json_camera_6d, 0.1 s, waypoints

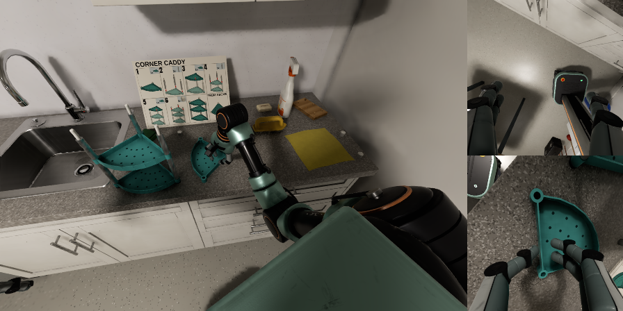R -63 12 717, -25 51 82, -78 -61 14, 17, tips 0 -18 145, 12 17 146, -12 17 146. L -472 281 331, 0 67 74, 85 -39 35, 126, tips 0 75 145, 12 -74 147, -12 -74 147. Base. Head -32 48. Camera 594, 0 -67 -74
{"right": {"position": [-0.063, 0.012, 0.717], "rotation": [-0.574, 0.604, -0.553, -0.780, -0.610, 0.143], "gripper": 0.017, "thumb": [0.000, -0.018, 0.145], "index": [0.012, 0.017, 0.146], "middle": [-0.012, 0.017, 0.146]}, "left": {"position": [-0.472, 0.281, 0.331], "rotation": [-0.529, -0.630, 0.568, 0.849, -0.393, 0.354], "gripper": 0.126, "thumb": [0.000, 0.075, 0.145], "index": [0.012, -0.074, 0.147], "middle": [-0.012, -0.074, 0.147]}, "base": [0.000, 0.000, 0.000], "head": [-0.558, 0.837]}

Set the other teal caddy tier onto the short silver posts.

{"right": {"position": [-0.063, 0.022, 0.728], "rotation": [-0.575, 0.606, -0.549, -0.779, -0.612, 0.140], "gripper": 0.018, "thumb": [0.000, -0.018, 0.145], "index": [0.012, 0.017, 0.147], "middle": [-0.012, 0.017, 0.147]}, "left": {"position": [-0.472, 0.281, 0.331], "rotation": [-0.529, -0.631, 0.567, 0.849, -0.393, 0.354], "gripper": 0.126, "thumb": [0.000, 0.075, 0.145], "index": [0.012, -0.074, 0.147], "middle": [-0.012, -0.074, 0.147]}, "base": [0.000, -0.001, 0.000], "head": [-0.556, 0.837]}
